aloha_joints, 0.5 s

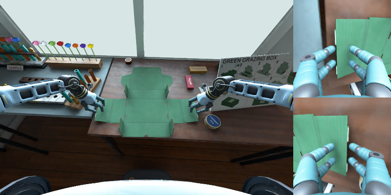R joints 87 57 -119 89 -74 52 -67, 476 -278 26, 0 27 -96, -1 -96 -27, 30, tips 19 -23 131, 19 23 131, -19 22 131, -19 -23 131. L joints 84 58 -113 88 -76 54 -67, 480 279 27, 0 -27 -96, 0 -96 27, 29, tips 19 23 131, 19 -22 131, -19 -23 131, -19 23 131. Torso joints 728. Base. Head 0 54. Camera 127 0 619, 59 0 -81, 0 -100 0
[1.461, 1.011, -1.976, 1.536, -1.326, 0.942, -1.177, 0.26, 0.019, 0.023, 0.131, 0.019, -0.022, 0.131, -0.019, -0.023, 0.131, -0.019, 0.023, 0.131, 1.527, 1.001, -2.073, 1.556, -1.297, 0.899, -1.163, 0.27, 0.019, -0.023, 0.131, 0.019, 0.023, 0.131, -0.019, 0.022, 0.131, -0.019, -0.023, 0.131, 0.728, 0.000, 0.000, 0.000, 0.001, 0.942]

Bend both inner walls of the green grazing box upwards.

[1.520, 0.947, -2.023, 1.593, -1.465, 0.984, -0.984, 0.26, 0.019, 0.023, 0.131, 0.019, -0.022, 0.131, -0.019, -0.023, 0.131, -0.019, 0.023, 0.131, 1.588, 0.933, -2.123, 1.612, -1.435, 0.938, -0.968, 0.27, 0.019, -0.023, 0.130, 0.019, 0.023, 0.131, -0.019, 0.022, 0.130, -0.019, -0.023, 0.131, 0.728, 0.000, 0.000, 0.000, 0.002, 0.942]
